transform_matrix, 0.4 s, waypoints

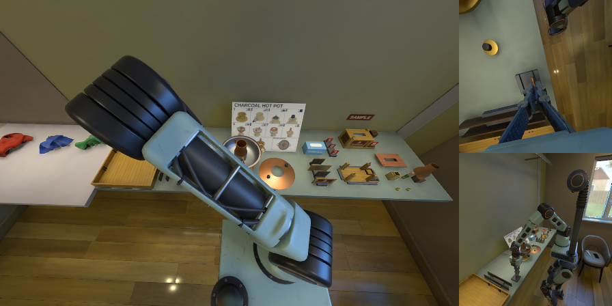R 320 395 822, 0 1 -100, -100 -1 0, 1. Base. Camera -7 139 1493, 58 3 -81, 5 -100 0
matrix: 0.014 -1.000 0.003 0.320 -1.000 -0.014 0.006 0.395 -0.006 -0.003 -1.000 0.822; gripper: 0.001
base: 0.000 0.000 0.000

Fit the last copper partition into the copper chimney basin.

matrix: 0.158 -0.987 -0.001 0.342 -0.987 -0.158 0.001 0.374 -0.001 0.001 -1.000 0.862; gripper: 0.000
